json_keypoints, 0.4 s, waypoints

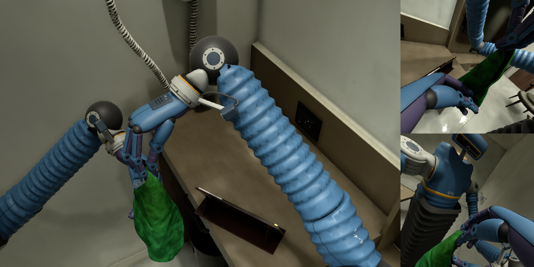R 443 -154 302, -36 9 -93, -57 77 30, 0, tips 15 35 144, 25 47 143, 6 46 142, -10 42 137. L 435 -103 157, -89 -22 -40, -33 91 25, 0, tips 15 -34 144, 24 -48 143, 7 -47 143, -10 -42 138. Camera 52 -406 846, 66 25 -71, 31 -95 -5
{"right": {"points": [486.7, -164.1, 413.6, 448.7, -161.3, 299.4, 437.3, -146.0, 305.3], "thumb": [14.9, 35.3, 143.8], "index": [24.6, 47.1, 143.3], "middle": [5.7, 46.4, 142.2], "ring": [-10.3, 42.1, 137.4]}, "left": {"points": [541.8, -76.9, 204.6, 431.5, -93.8, 159.3, 438.2, -111.9, 154.2], "thumb": [15.1, -34.0, 143.7], "index": [23.9, -47.7, 142.9], "middle": [6.5, -46.8, 142.8], "ring": [-10.4, -41.9, 137.7]}}

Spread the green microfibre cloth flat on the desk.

{"right": {"points": [486.7, -165.0, 414.4, 448.9, -161.4, 300.1, 438.0, -145.7, 306.0], "thumb": [16.0, 52.5, 141.8], "index": [20.6, 35.7, 138.5], "middle": [5.6, 41.6, 139.4]}, "left": {"points": [542.8, -73.0, 208.7, 433.7, -90.8, 161.0, 440.9, -109.3, 155.9], "thumb": [16.1, -51.3, 141.8], "index": [20.8, -37.4, 138.2], "middle": [6.1, -41.4, 140.1], "ring": [-10.4, -42.6, 137.6]}}
